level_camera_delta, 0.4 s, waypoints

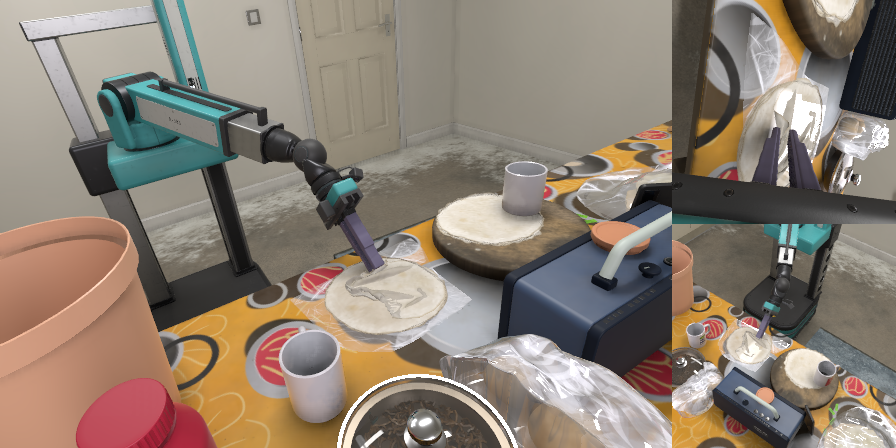R 18 469 644, 41 67 -62, 37 -74 -56, 12. Camera 1246, -6 50 87, 99 12 0

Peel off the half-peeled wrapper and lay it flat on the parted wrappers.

R499502501500500500488
